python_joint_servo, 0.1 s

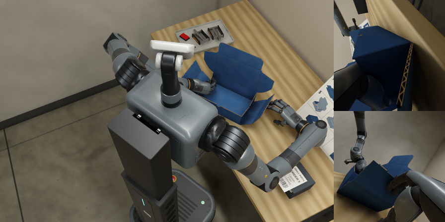R joints 11 27 6 75 108 -86 -89, 522 -213 880, 15 71 -69, 15 67 72, 69, tips 17 4 124, 27 89 125, 6 90 125, -16 90 121. L joints 37 66 -91 102 -75 -31 68, 505 137 848, 89 9 -44, -9 100 3, 0, tips 15 -36 123, 24 -51 125, 6 -49 125, -13 -48 121. Torso joints 726. Base. Camera -396 -409 2219, 39 38 -84, 65 -76 -5
right.servo_j([0.199, 0.469, 0.106, 1.317, 1.891, -1.503, -1.547])
right.gripper.move(0.069)
right.move_thumb(0.017, 0.004, 0.124)
right.move_index(0.027, 0.089, 0.125)
right.move_middle(0.006, 0.090, 0.125)
right.move_ring(-0.016, 0.090, 0.121)
left.servo_j([0.654, 1.146, -1.583, 1.772, -1.310, -0.539, 1.180])
left.gripper.move(0.000)
left.move_thumb(0.015, -0.036, 0.123)
left.move_index(0.024, -0.051, 0.125)
left.move_middle(0.006, -0.049, 0.125)
left.move_ring(-0.013, -0.048, 0.121)
torso.move(0.726)
base.move(0.000, 0.000, 0.000)

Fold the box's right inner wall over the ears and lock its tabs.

right.servo_j([0.230, 0.412, 0.094, 1.260, 1.944, -1.571, -1.589])
right.move_ring(-0.017, 0.090, 0.121)
left.servo_j([0.648, 1.133, -1.585, 1.750, -1.340, -0.551, 1.194])
left.move_thumb(0.019, -0.062, 0.113)
left.move_index(0.023, -0.036, 0.118)
left.move_middle(0.006, -0.042, 0.120)
left.move_ring(-0.013, -0.044, 0.119)
